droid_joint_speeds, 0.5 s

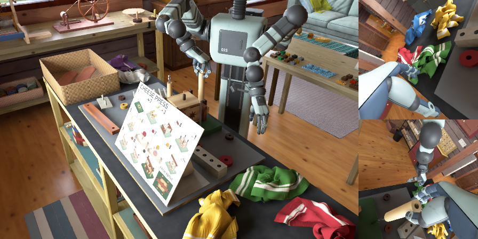R joints 133 -2 5 60 -64 -49 -22, 539 -5 1134, -4 3 -100, 6 100 3, 18, tips 12 22 104, 20 53 106, 5 52 105, -8 36 47. L joints 130 17 33 100 56 3 20, 566 240 972, 0 -1 -100, -79 -61 1, 77, tips 12 5 105, 20 -84 105, 5 -84 105, -8 -34 56. Torso joints 736. Base. Camera 1566 372 1633, -76 -35 -55, -42 91 0

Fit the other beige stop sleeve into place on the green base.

[-0.01, -0.06, -0.12, 0.14, 0.02, 0.16, -0.13, 0.96, 0.000, 0.000, 0.000, 0.000, 0.000, 0.000, 0.000, 0.000, 0.000, 0.000, 0.000, 0.000, 0.00, 0.00, 0.00, 0.00, 0.00, 0.00, 0.00, 0.05, 0.000, 0.000, 0.000, 0.000, 0.000, 0.000, 0.000, 0.000, 0.000, 0.000, 0.000, 0.000, 0.000, 0.000, 0.000, 0.000]
